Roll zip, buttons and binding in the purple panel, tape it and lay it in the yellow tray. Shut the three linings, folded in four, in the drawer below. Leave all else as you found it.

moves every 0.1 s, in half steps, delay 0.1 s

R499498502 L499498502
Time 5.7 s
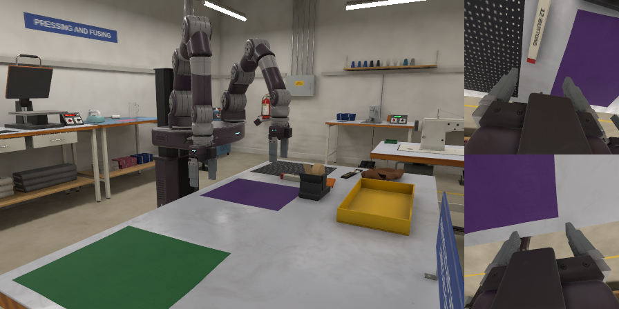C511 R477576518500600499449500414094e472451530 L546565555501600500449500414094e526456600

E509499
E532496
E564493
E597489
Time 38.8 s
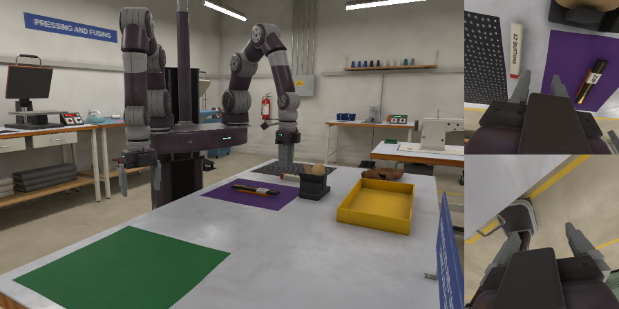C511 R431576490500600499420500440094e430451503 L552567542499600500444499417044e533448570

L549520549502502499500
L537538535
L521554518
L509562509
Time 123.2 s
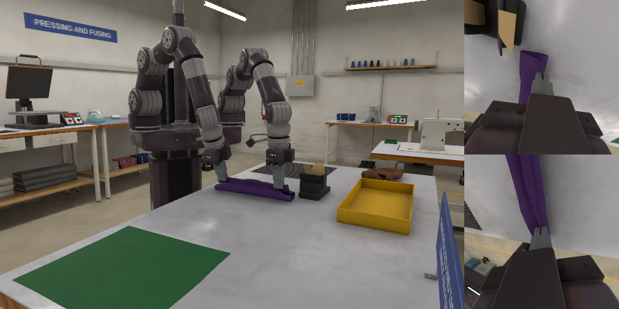C511 R494573518519593532459538417004e457460523 L538574493506599509456510411002e519473541

R491508487505500497500
R492508488505500497500 L498498501500500500512
R490508490507500495500 L495500496498500501500
R490506490507500495500 L492502491497500502512
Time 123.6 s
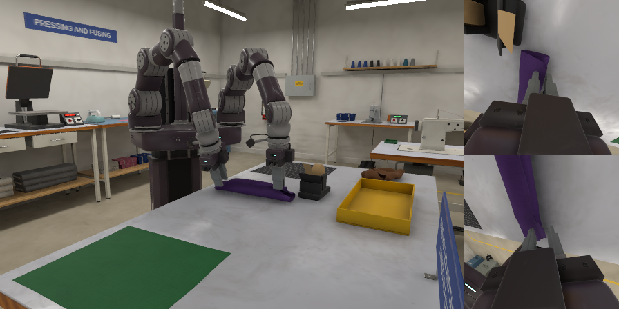C511 R492575515522591536460542419026e456462519 L538574493506599509456510411014e519473541

R490502485505500497500 L492502488497500502500
R489494484506500498503 L492502488497500502500
R488482479505500497500 L492504488495500503500
R487474475503500498500 L491502487495500503500
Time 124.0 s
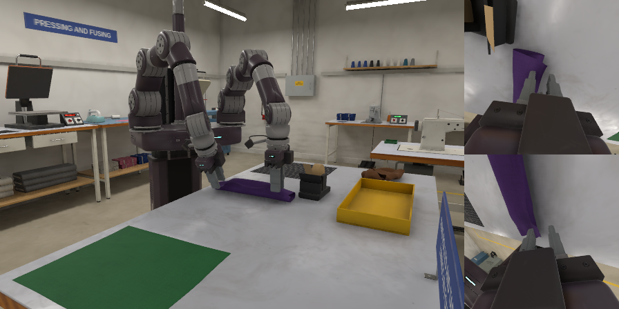C511 R490575511524588541461547421029e454465515 L536575490504600506455507411026e519475540

R490466471503500498500 L490498485497500502500
R491462470503500498500 L490490485494500502503
R494462470504500499500 L489474491491500504500
R497466475503500498500 L487462499489500505500
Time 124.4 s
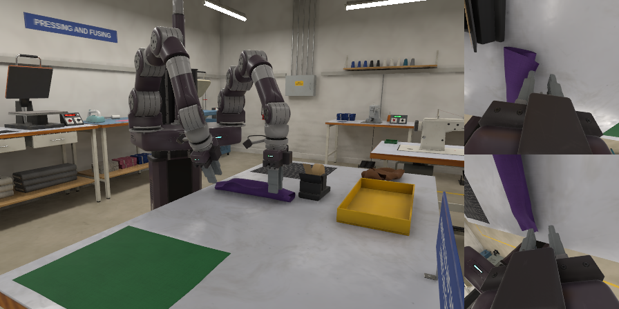C511 R488568504526586543462550422029e450462513 L534574487502600502455503411029e518476540

R498478487 L492472503
hold
L499498503
hold
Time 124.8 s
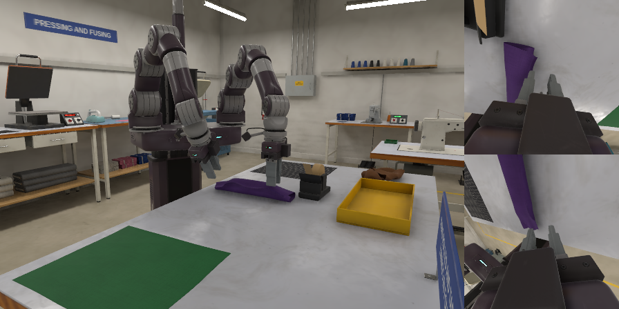C511 R487564501527586544462551423029e449461512 L533570487500600498455498411029e518471542

hold
hold
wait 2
R501498502
R502498503
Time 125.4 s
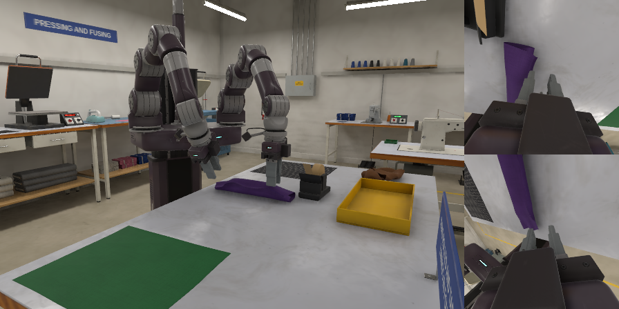C511 R488564501526586544462551423029e449461512 L533570487500600499455499411029e518471542

hold
hold
hold
L498484511498510504500
L496468522496520505500
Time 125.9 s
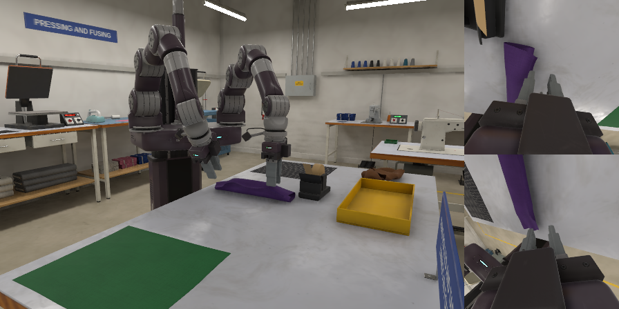C511 R488564501526586544462551423029e449461513 L533570487500600499455499411029e518471542

L497462531496524505500
L499466534496526505471
L506472540496526505500
L512478545496528505500
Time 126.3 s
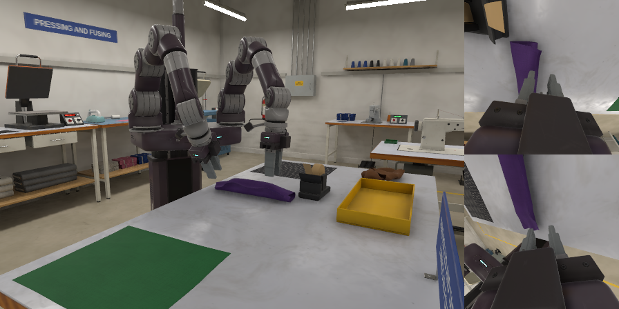C511 R488564501526586544463551423029e449461512 L532563492495600496441494420021e519463548

L517486549496530505500
L519492552496530505500
L522496553496530505500
L524498552495530506500
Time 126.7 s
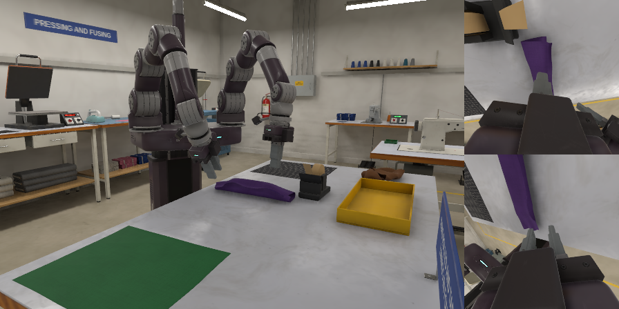C511 R488564501526586544462551423029e449461512 L536560503490599494425489435000e522456555

L521498551496530505500
L520498550496528505500
L519498545496528505500
L518498544496526505500
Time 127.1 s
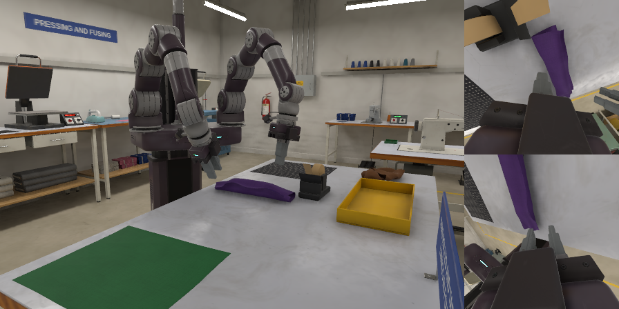C511 R488564501526586544462551423029e449461512 L541560514485599493413483454000e526453561

L517498542498524504500
L517498539497522502500
L510498525498514501500
hold
